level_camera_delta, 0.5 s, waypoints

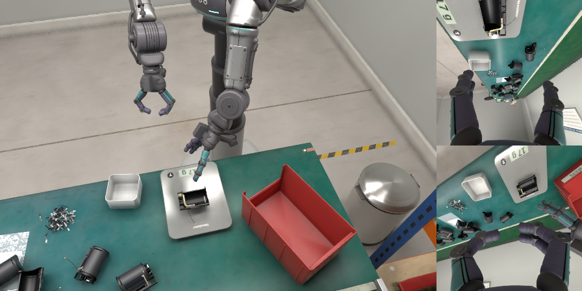R -144 574 541, 0 91 -43, 99 -6 -13, 20, tips 0 -16 84, 8 15 85, -8 15 85. L -57 633 449, -52 80 -32, 21 -24 -95, 83, tips 0 50 96, 8 -49 97, -8 -49 97. Camera 1613, 0 79 62, 100 0 0

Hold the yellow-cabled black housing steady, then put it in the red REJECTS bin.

R501625500500500500499t500500500i500500500m500500500 L501625500
